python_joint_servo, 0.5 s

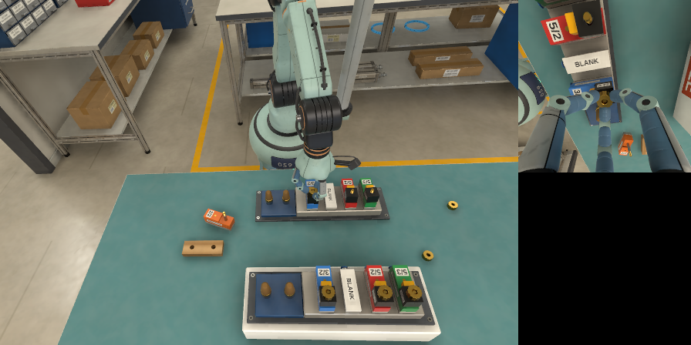R joints -9 -2 114 -2 57 49, 368 53 109, 0 0 -100, 77 -64 0, 18, tips 0 -17 146, 15 9 146, -14 9 146. Torso joints 157. Base. Camera 857 -22 758, -65 -8 -76, -3 100 -8
arm.servo_j([-0.149, -0.032, 1.983, -0.037, 0.997, 0.863])
arm.gripper.move(0.018)
arm.move_thumb(0.000, -0.017, 0.146)
arm.move_index(0.015, 0.009, 0.146)
arm.move_middle(-0.014, 0.009, 0.146)
torso.move(0.157)
base.move(0.000, 0.000, 0.000)

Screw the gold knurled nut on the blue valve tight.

arm.servo_j([-0.150, -0.035, 1.984, -0.036, 0.999, 1.101])
arm.gripper.move(0.003)
arm.move_thumb(0.000, 0.003, 0.136)
arm.move_index(-0.011, -0.007, 0.128)
arm.move_middle(0.010, -0.006, 0.129)
